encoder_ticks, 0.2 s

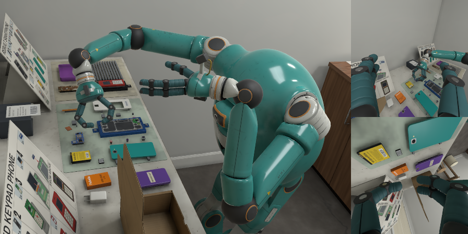R joints 89 69 -63 83 -51 70 50, 550 -154 126, -4 69 -72, -92 26 30, 27, tips 0 -23 129, 12 21 130, -12 21 131. L joints 70 29 9 136 -121 87 -71, 459 61 402, 63 -78 -7, -78 -63 1, 126, tips 0 75 145, 12 -74 147, -12 -74 147. Torso joints 437. Base. Camera 876 842 846, -44 -72 -54, -88 47 10
3056,2829,1335,2996,1472,2843,2617,27,0,-23,129,12,21,130,-12,21,131,2850,2374,2153,3600,671,3033,1239,126,0,75,145,12,-74,147,-12,-74,147,437,0,0,2048

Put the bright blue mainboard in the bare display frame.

3094,2813,1314,2976,1358,2922,2609,27,0,-22,129,12,22,130,-12,21,131,2853,2375,2153,3600,671,3035,1241,126,0,75,145,12,-74,147,-12,-74,147,436,0,0,2048
